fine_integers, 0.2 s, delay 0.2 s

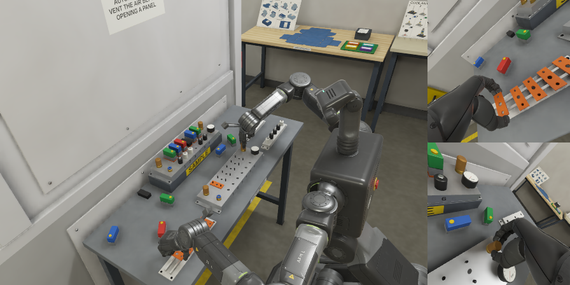R 504 -164 69, 1 0 -100, 53 -85 0, 16, tips 15 30 124, 24 61 125, 6 61 124, -10 43 56, -22 42 51. L 431 457 43, 0 -1 -100, -100 -1 0, 53, tips 15 -12 124, 24 -80 126, 6 -81 125, -10 -41 58, -21 -40 52. Base. Camera -56 893 970, 46 -66 -60, -84 -53 -6
50381,-16411,6903,30183,8617,81,1638,1483,2957,12378,2418,6133,12498,595,6056,12446,-1040,4275,5597,-2181,4151,5119,43080,45698,4257,22285,-22087,74,5348,1489,-1223,12438,2351,-8038,12553,609,-8105,12502,-980,-4054,5762,-2108,-3966,5231,0,0,0

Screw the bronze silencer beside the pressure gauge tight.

50433,-16466,6835,30437,7721,104,168,1840,4701,11882,2224,5227,12213,594,5325,12114,-972,4314,5575,-2105,4075,5174,42968,45636,4390,22274,-22079,58,3849,1589,-2577,12255,2277,-7352,12459,596,-7516,12403,-999,-4173,5634,-2119,-4093,5112,15,-1,-1
